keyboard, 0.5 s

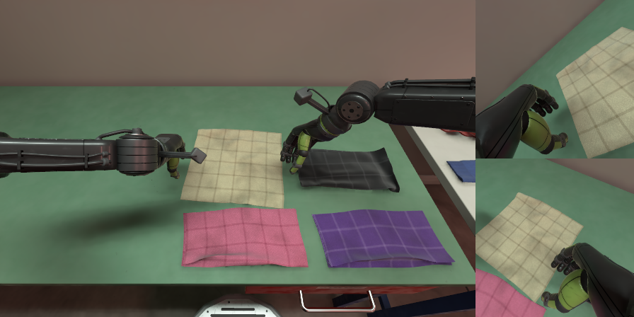R 134 475 361, -35 83 -44, -12 43 90, 47, tips 15 16 124, 21 78 125, 4 78 125, -13 78 122, -28 80 109. L -161 497 371, -1 100 7, -2 7 -100, 46, tips 15 -16 124, 21 -77 125, 4 -78 125, -12 -77 121, -28 -80 109. Base. Head 0 52. Camera 1403, 0 78 62, 100 0 0

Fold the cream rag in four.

R> a19 f8 w39 i14 e2 l10 x1 L> d22 r2 w53 k2 e3
